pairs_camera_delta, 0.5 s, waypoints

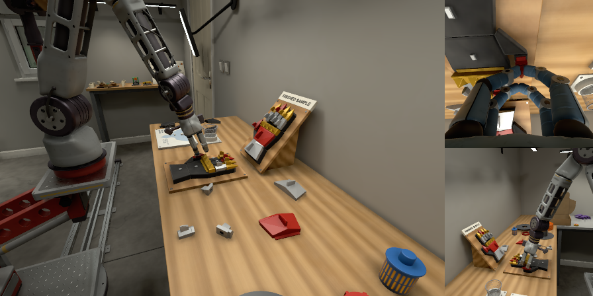R -81 9 805, 28 80 52, -32 -43 84, 0, tips 18 -2 143, 18 13 143, -18 4 145, -18 -5 145. Base. Camera 409, 0 -91 -43

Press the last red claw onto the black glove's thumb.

position x=+1 y=+1 z=+0 thumb thumb_x=+1 thumb_y=+3 thumb_z=+0 index index_x=+0 index_y=-12 index_z=+0 middle middle_x=+0 middle_y=-7 middle_z=-3 ring ring_x=+0 ring_y=+7 ring_z=-3 | base forward=+0 left=+0 turn_left=+0.0
